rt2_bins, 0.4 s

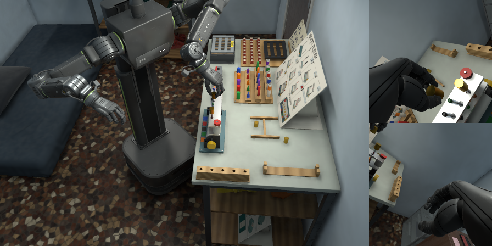R 440 -368 291, 31 14 -94, 85 40 34, 21, tips 13 22 105, 20 56 105, 6 57 105, -8 34 55, -18 32 50. L 543 19 263, 0 1 -100, -91 -42 -1, 13, tips 13 -27 105, 20 -53 106, 5 -53 106, -8 -36 48, -18 -35 43. Base. Camera 1329 -662 1190, -57 38 -72, 61 79 -7

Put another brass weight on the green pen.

0 128 128 128 128 128 128 187 128 128 128 128 128 128 128 128 128 128 128 128 128 128 128 128 127 124 126 128 129 255 128 128 128 128 128 128 128 128 128 128 128 128 128 128 128 128 128 128
